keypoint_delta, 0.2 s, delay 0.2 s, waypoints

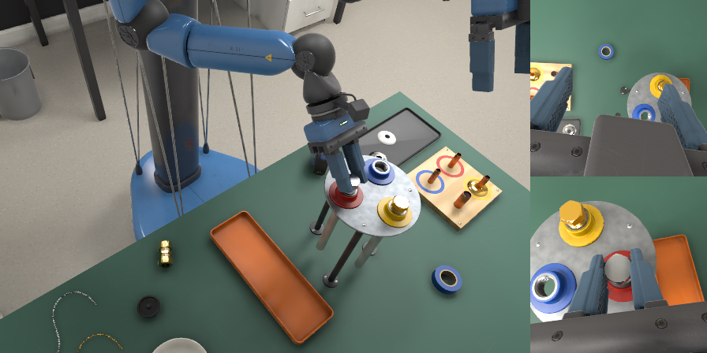R 222 572 437, 43 71 -56, -79 0 -62, 27. L 410 368 506, 29 82 -49, -85 -1 -53, 94. Base. Camera 859, 9 79 60, 99 -12 0

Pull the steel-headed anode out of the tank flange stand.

R500437500480500483522500516 L500500500 B500500500
